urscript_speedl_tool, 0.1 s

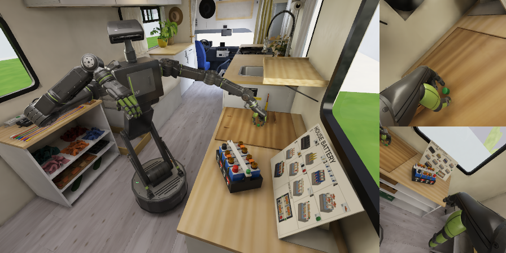R -288 343 656, 0 100 -1, 90 0 -44, 96, tips 15 -12 123, 21 106 124, 4 106 125, -13 107 122, -28 104 102. L 443 698 1019, 0 100 0, -89 0 46, 19, tips 15 -23 124, 16 -70 126, 6 -43 74, -10 -40 66, -21 -39 59. Base. Camera 726, -4 56 83, 100 7 0

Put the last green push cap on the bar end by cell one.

speedl(in_tool([0.000, 0.000, 0.000, 0.00, 0.00, 0.00]), a=5) # right
rq_move(0) # right
set_thumb([0.000, 0.000, 0.000]) # right
set_index([0.000, 0.000, 0.000]) # right
set_middle([0.000, 0.000, 0.000]) # right
set_ring([0.000, 0.000, 0.000]) # right
set_little([0.000, 0.000, 0.000]) # right
speedl(in_tool([-0.001, -0.002, 0.010, 0.00, 0.00, 0.00]), a=5) # left
rq_move(205) # left
set_thumb([0.000, 0.000, 0.000]) # left
set_index([0.000, 0.000, 0.000]) # left
set_middle([0.000, 0.000, 0.000]) # left
set_ring([0.000, 0.000, 0.000]) # left
set_little([0.000, 0.000, 0.000]) # left
set_base([0.000, 0.000, 0.00])
